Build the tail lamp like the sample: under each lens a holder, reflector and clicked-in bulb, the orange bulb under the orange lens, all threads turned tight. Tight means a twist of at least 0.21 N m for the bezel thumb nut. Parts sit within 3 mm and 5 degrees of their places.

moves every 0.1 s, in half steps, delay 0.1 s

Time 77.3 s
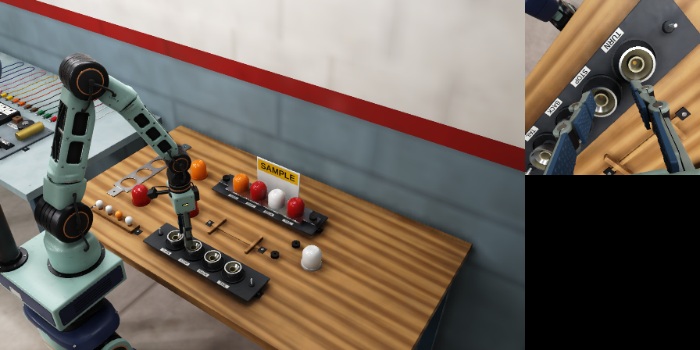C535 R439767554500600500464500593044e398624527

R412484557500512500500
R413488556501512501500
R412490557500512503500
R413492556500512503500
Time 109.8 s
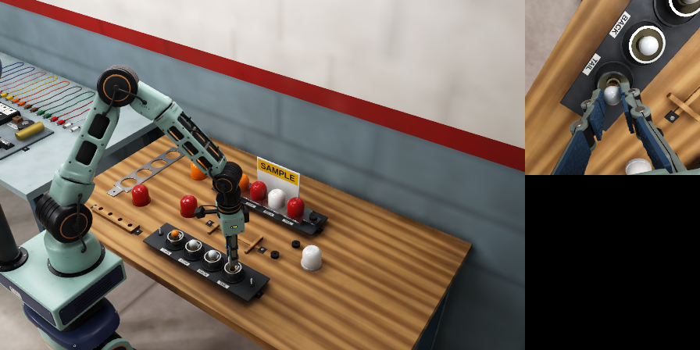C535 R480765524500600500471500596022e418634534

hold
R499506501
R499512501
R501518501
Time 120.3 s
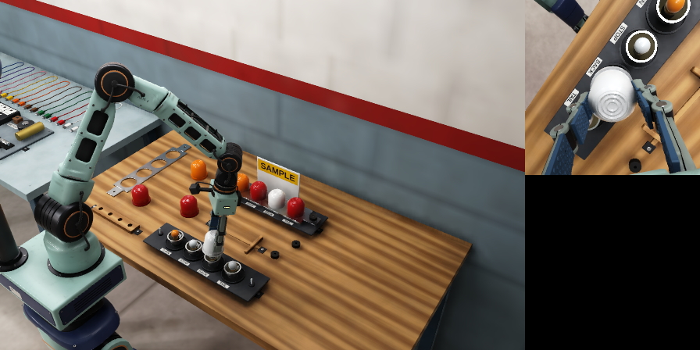C535 R467761536480598494472500596057e414635540

R500508500
R499500501
hold
hold
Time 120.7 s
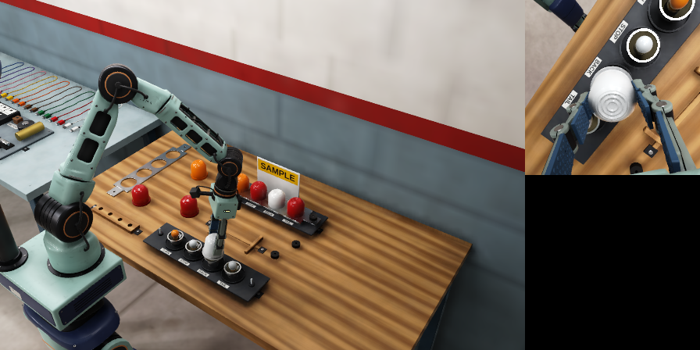C535 R467763536480598494472500596057e416637541

R501504501
R501508501
R501510499
R500510497
R496512498
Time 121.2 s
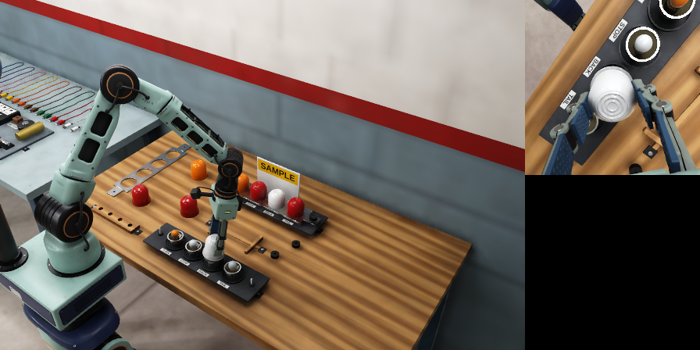C535 R468765536480598494472500596057e417638542

R494512500
R494510500
R496508498
R497508497
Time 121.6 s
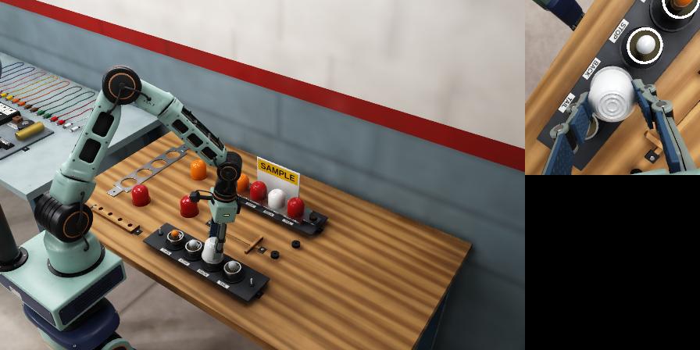C535 R467767536480598494472500596057e417638542

R499510499
R496512498500500494500
R492516500503500489500
R494512500505500485500
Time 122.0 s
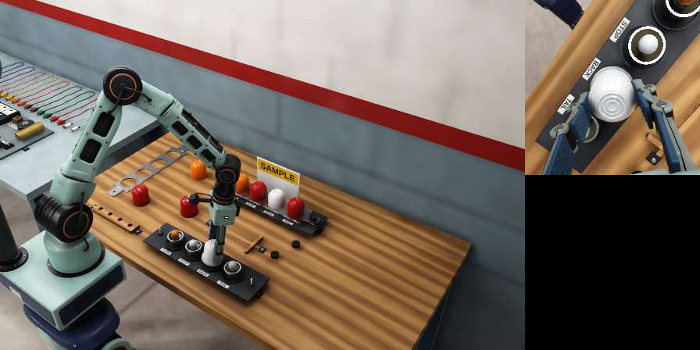C535 R466770536483598495472500596057e416637542

R496508498504500486500
R497504500503500492500
hold
hold
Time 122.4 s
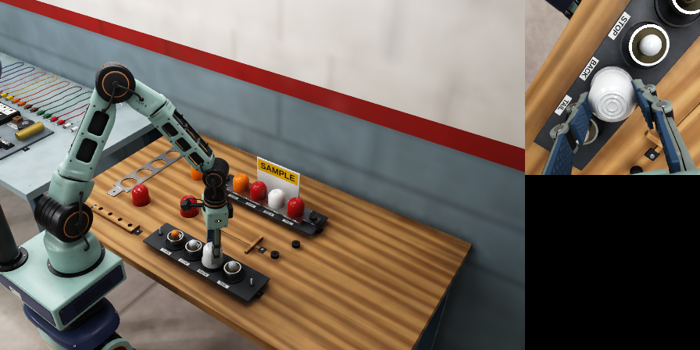C535 R465771536491600498472500596057e414635540

hold
R500502500
R501504499499500501500
R501506499
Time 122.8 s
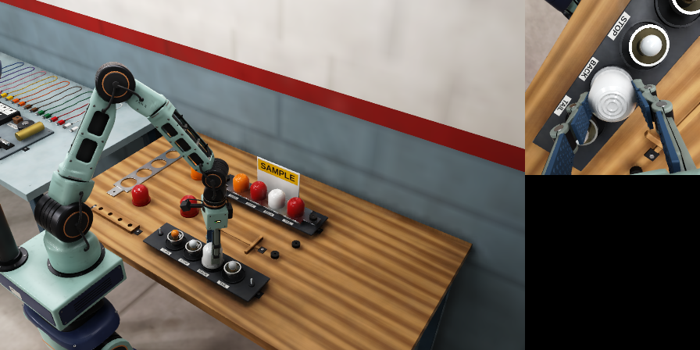C535 R465772536491600498472500596057e414635540

R500506500
R500504500
R500504500
R500504500502500496500
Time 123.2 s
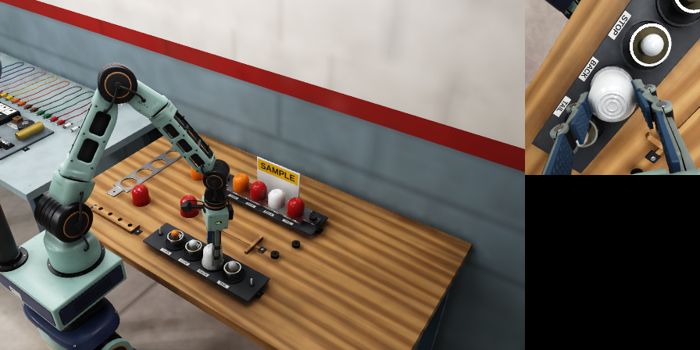C535 R465773535491600497472500596057e415636541

R500502500502500493500
R499500499502500490500
R500502500502500490500
R500504500502500493500
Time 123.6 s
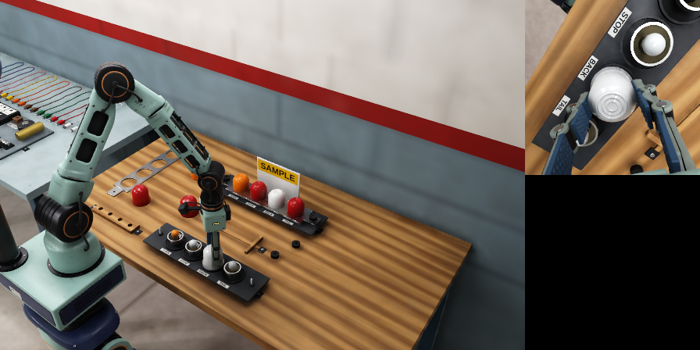C535 R465774535497600499472500596057e413634539

R500504500502500496500
R500506500
R500506500
R500500500
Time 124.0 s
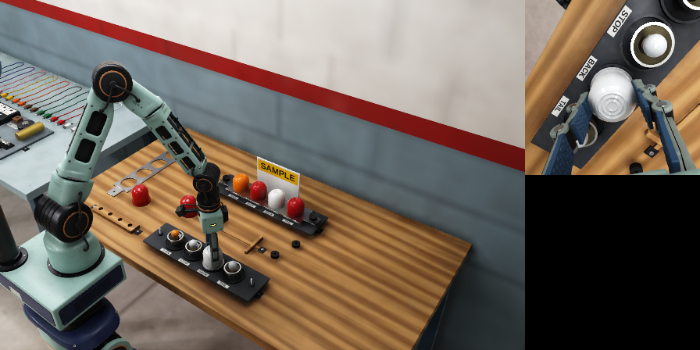C535 R465774535499600500472500596057e413634538

hold
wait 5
R500502500
hold
hold
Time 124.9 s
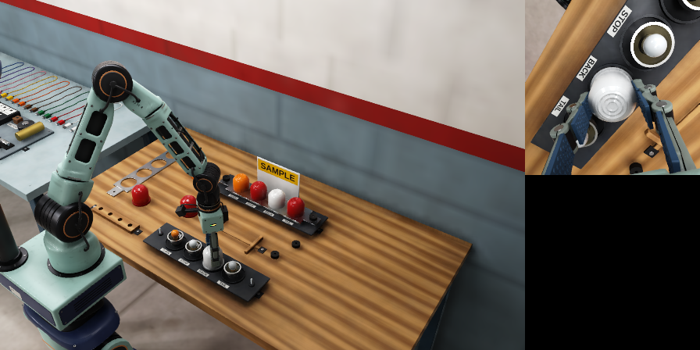C535 R465774535499600500472500596057e413634538

R500502500499500501513
hold
hold
hold
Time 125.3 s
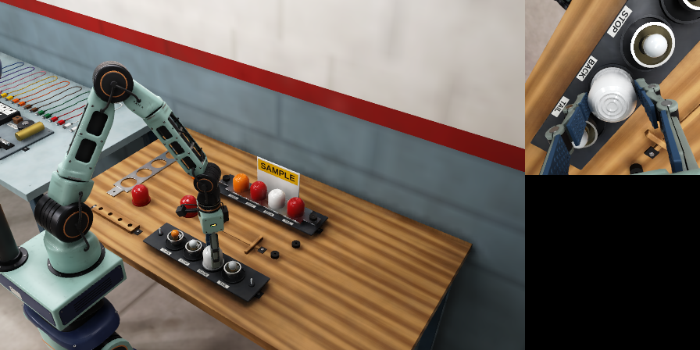C535 R465774535499600499472500596070e413634539

hold
hold
R500486500
R500460500
R500432506501498499500
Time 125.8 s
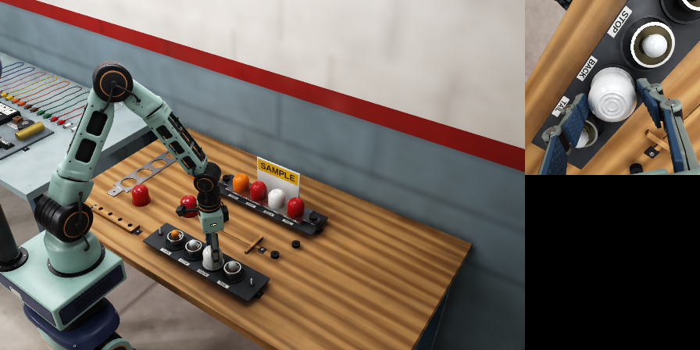C535 R465773535499600499472501596070e413634538

R498412513
R494410532500498500512
R488426559
R484444581499498501500
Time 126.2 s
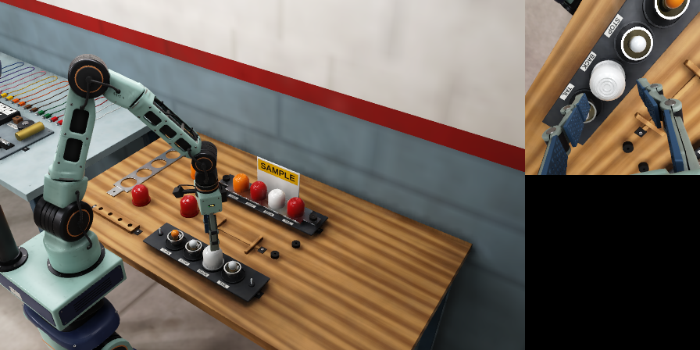C535 R464756539500600500471500596072e401626531

R482462594499496501500
R481478599
R478490602501496501500
R478496602
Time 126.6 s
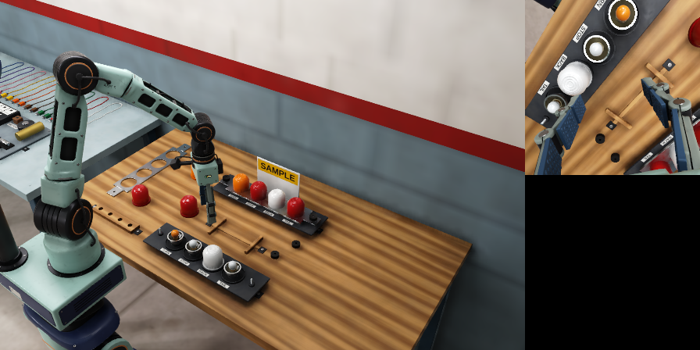C535 R460747561499600499468501595082e394626535

R478500602501498499500
R478504602501496499500
R479508599
R480512601501498501500e492532558
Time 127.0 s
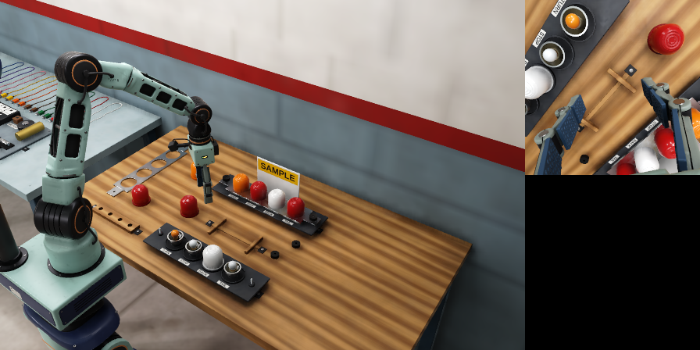C535 R456746580500600499466501594082e393629542

R478514602501496501500
R480516601
R480518601501498499500
R480522601501498499500
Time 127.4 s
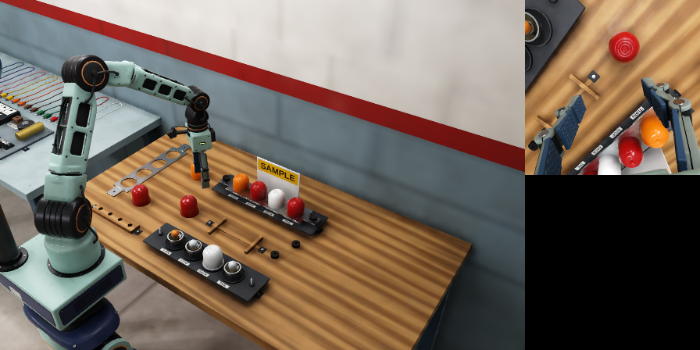C535 R451749603499600499464501593082e392637555

R479524599503496500500
R479524596503496500500
R482524597
R482528597501496499500
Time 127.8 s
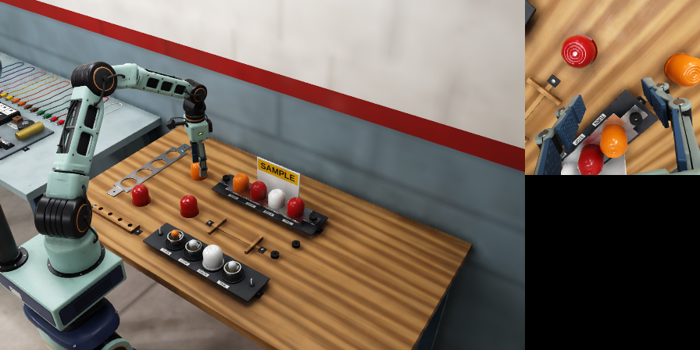C535 R446755627499600499462501592082e393652570

R482532597
R482532591503498500500
R482534585503498500500
R487534570503498500500
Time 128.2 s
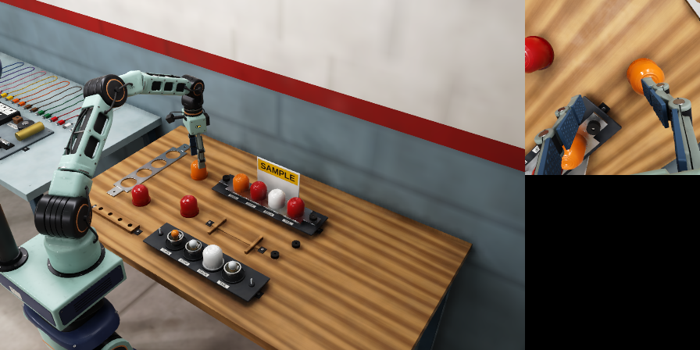C535 R442761646500600499460501592082e395664578

R490532552503498500500
R495522531
R499510511
R500502503
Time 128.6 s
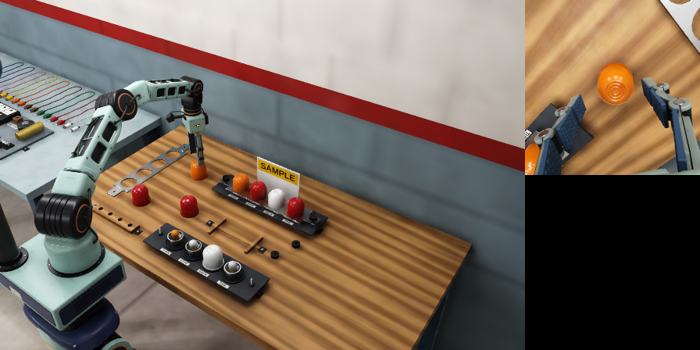C535 R440767658500600499459501591082e398677584

hold
hold
R501516501
R503534503
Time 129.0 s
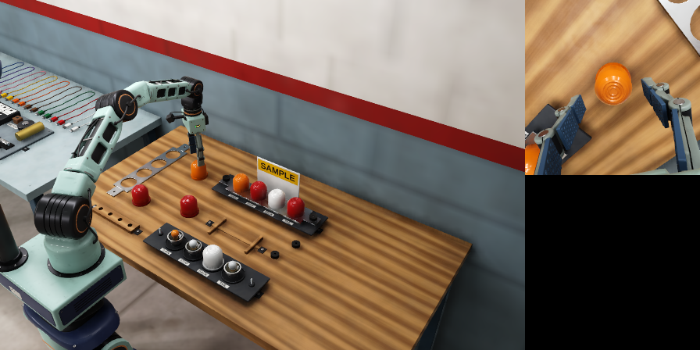C535 R440768658500600500459500591082e398677584

R504546502
R503548500
R500538500
R500528500
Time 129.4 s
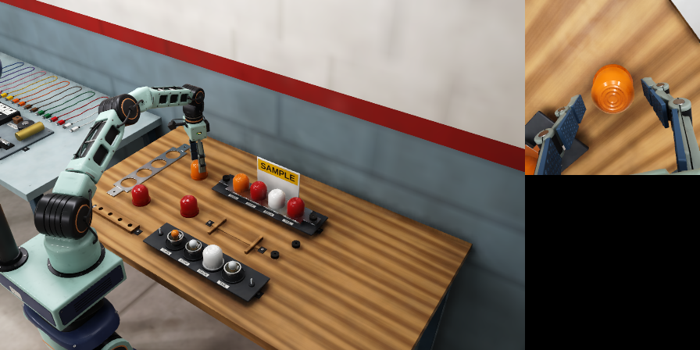C535 R440777658500600500459500591082e399682586

R500516500
R500506500
hold
hold
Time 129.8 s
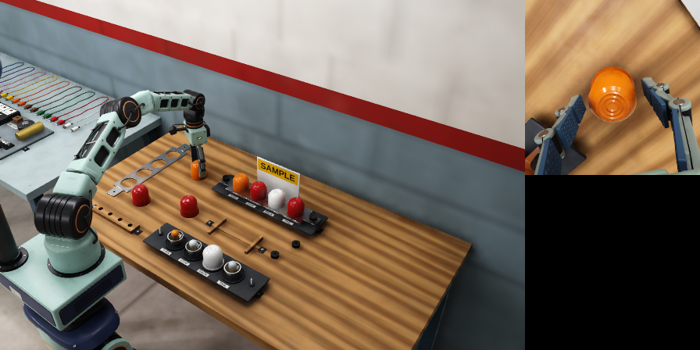C535 R440781658500600500459500591082e399684586

hold
R500500500500500500467
hold
hold
hold
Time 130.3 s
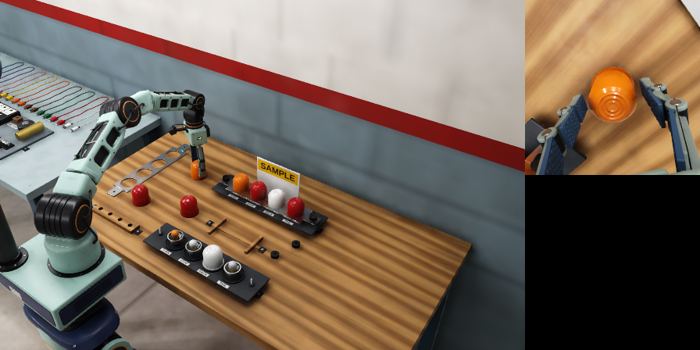C535 R440781658500600500459500591072e399684586

hold
hold
hold
hold
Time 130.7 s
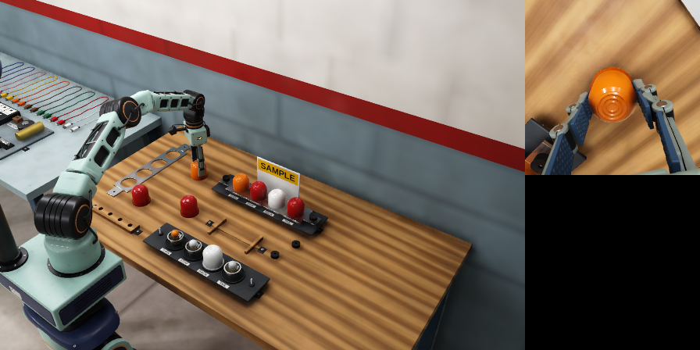C535 R440781658500600500459500591057e399684586

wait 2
R500474492
R500450479499500501500
R496438450498500504500e480428478
R495444422497500505500
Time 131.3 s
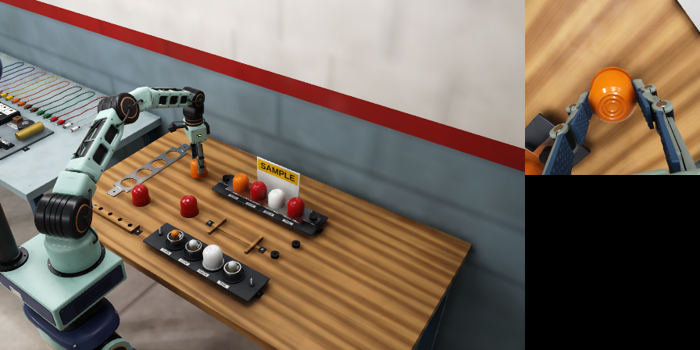C535 R440775656499600500459500591057e398678585

R496450408497500505500
R496458402497500505500
R496466399495500507500
R496470399494498505500
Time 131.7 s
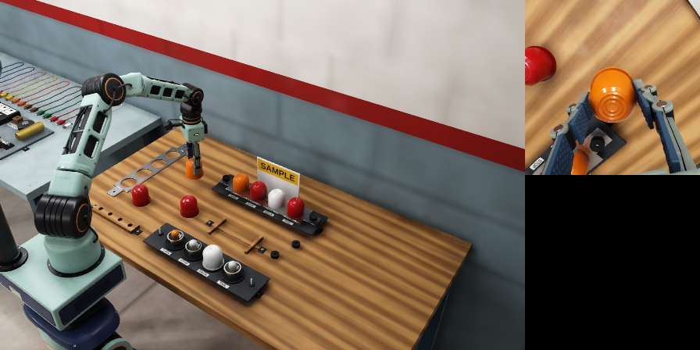C535 R439764635495600499459499591057e393654572

R496472396494500505500
R495474398495500507500
R496478394495500507500
R498480395495500507500
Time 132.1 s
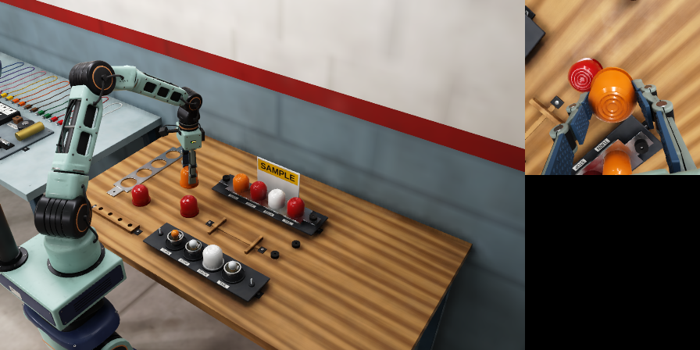C535 R438758612490599497459499591057e392640559

R498482395494500505500e495460449
R498484395494500505500e493464450
R496488394495500507500
R496492394495500507500
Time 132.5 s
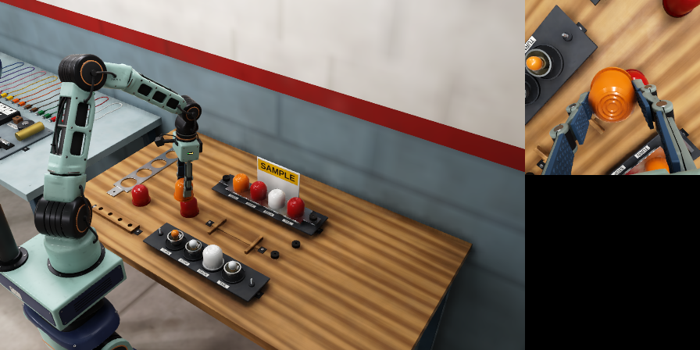C535 R437754588486599495459499591057e391632547

R498496395
R497504401496500504500
R498520413495500507500
R500534436
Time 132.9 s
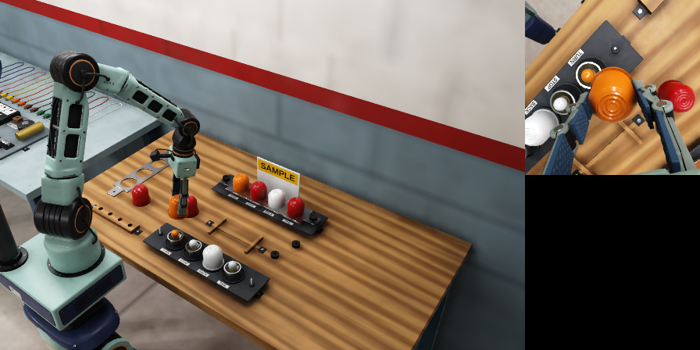C535 R436754568483598493459499591057e392627538

R499542463
R498538489
R500524500
hold
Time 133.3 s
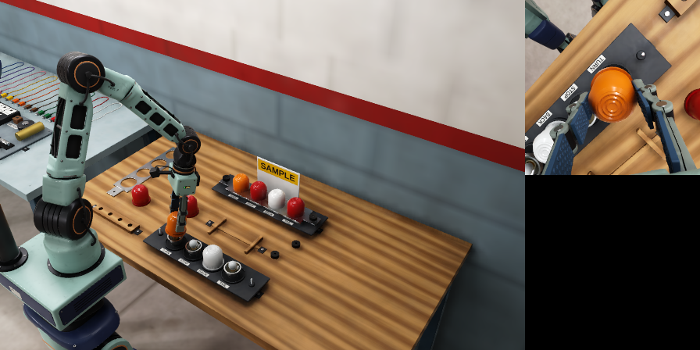C535 R436763559481598491459500591057e396629541

R500500500500500500500
hold
hold
R499500501
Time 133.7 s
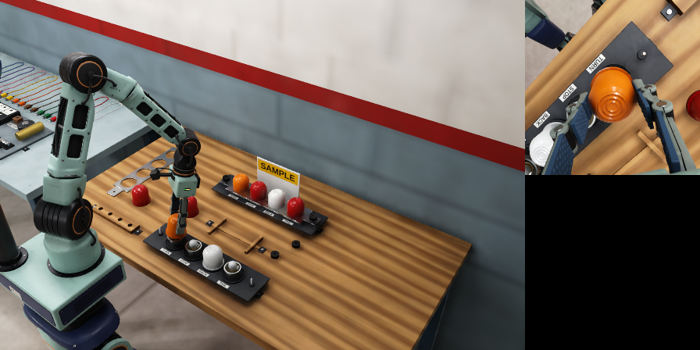C535 R436763559481598491459500591057e396629541

R499502501
R499508501
R500510500
R499512499
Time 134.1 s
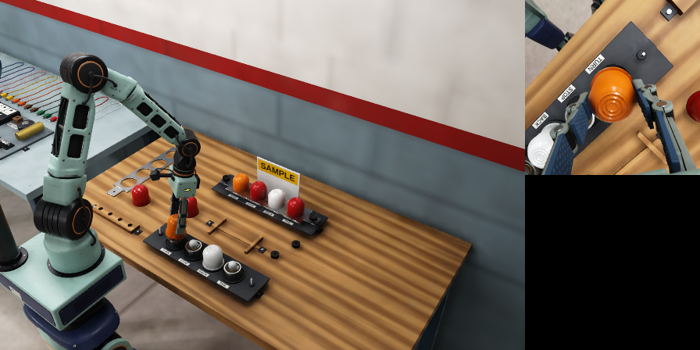C535 R436764559481598491459500591057e396630542

R495512497
R495510497
R495508497
R496508498
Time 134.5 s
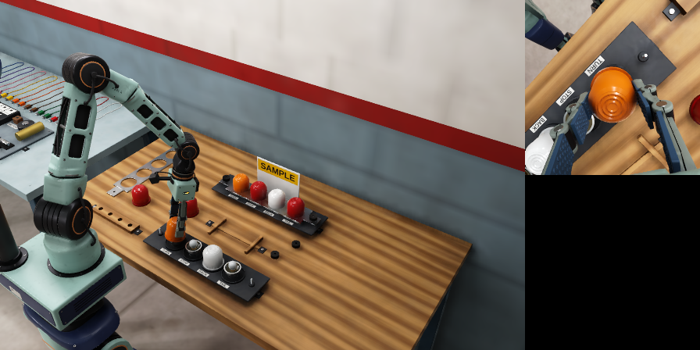C535 R435767559481598491459500591057e397630543

R497510500
R499512499503500495500
R495512497505500490500
R495512497506500486500
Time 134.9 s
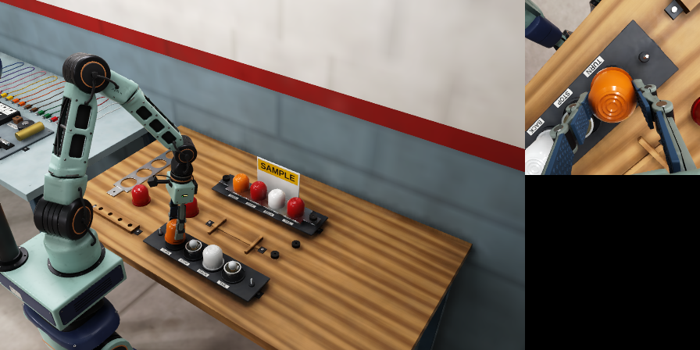C535 R434769559484598493459500591057e397631543

R496510498506500486500
R497506500503500492500
hold
hold
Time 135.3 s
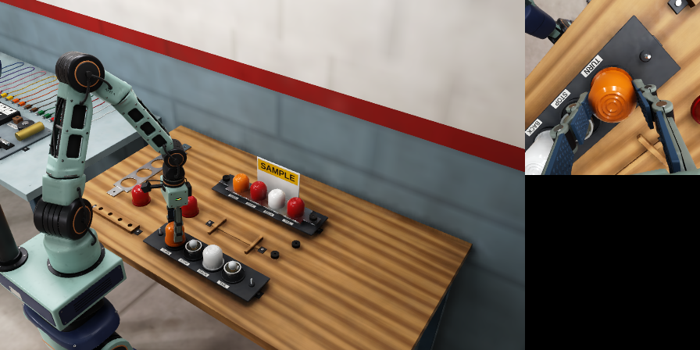C535 R433771558491600496459500591057e394629540

hold
R500502500
R500506500
R500508500
R499506499
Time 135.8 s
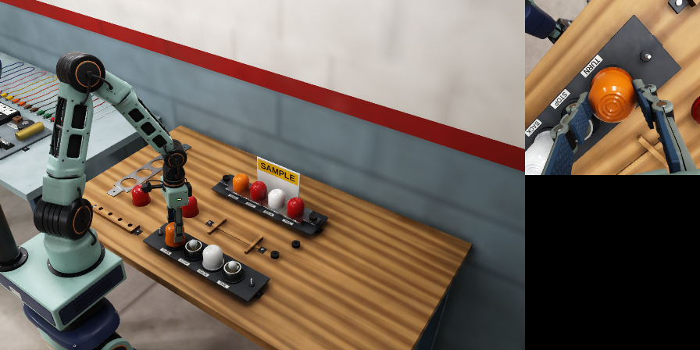C535 R433772558491600496459500591057e395629541

R499504499
R500504500500500497500
R501502501502500496500
R500500500503500492500
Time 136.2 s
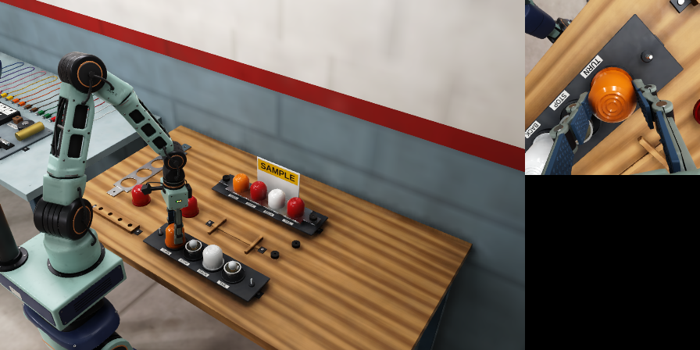C535 R433773558492600496459500591057e395629542

R499502499505500490500
R497502500505500490500
R497504500
R499504499
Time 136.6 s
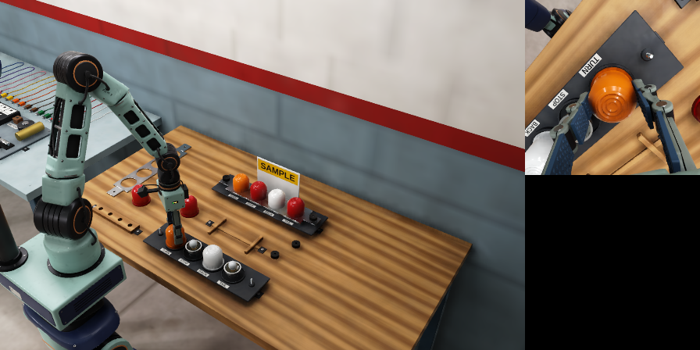C535 R433773558499600500459500591057e393628539

R500506500
R500506500
R500506500
R500500500
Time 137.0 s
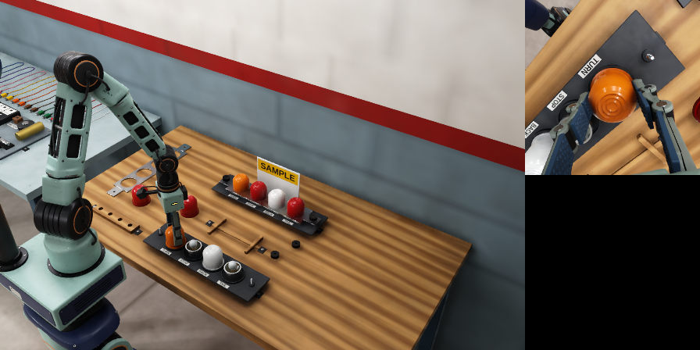C535 R433774558499600500459500591057e394628540

hold
hold
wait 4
R499502499
hold
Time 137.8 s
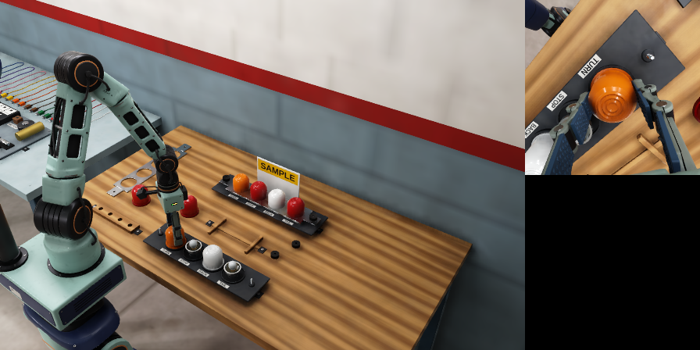C535 R433774558499600500459500591057e394628540

hold
R500502500500500500512
hold
hold
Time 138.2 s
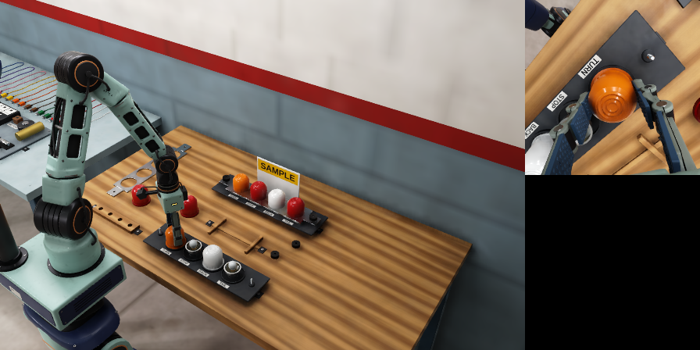C535 R433775558499600500459500591060e394628540

hold
R500484500
R500458500
R494436508499500499513
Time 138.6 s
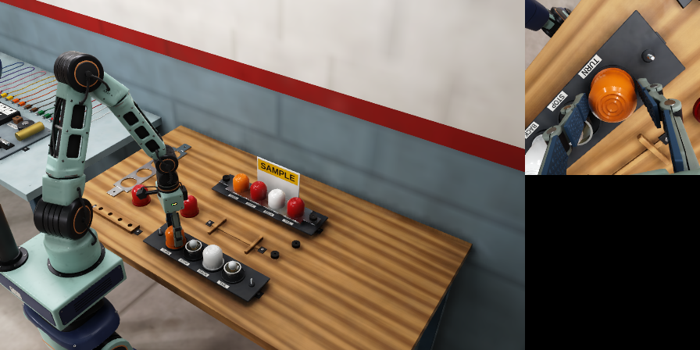C535 R433773558499600500459500591070e393628539

R485422522
R472430544
R458452567500500500500
R446476583
